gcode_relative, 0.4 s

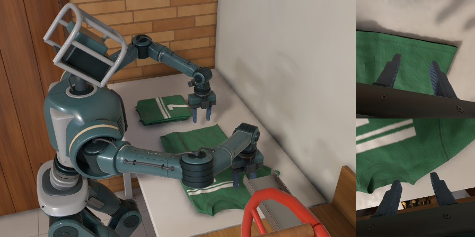R 517 -256 883, 2 -2 -100, 100 0 2, 50. L 512 169 881, 0 1 -100, 100 0 0, 50. Base. Camera -5 -1207 1863, 24 80 -56, 96 -29 -1

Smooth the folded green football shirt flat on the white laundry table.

T1 G91 G1 X13.5 Y0.4 Z-9.4 A0.7 B0.3 C0.0 S50.2
T2 G91 G1 X13.9 Y0.6 Z-9.4 A-0.2 B0.6 C0.0 S49.7
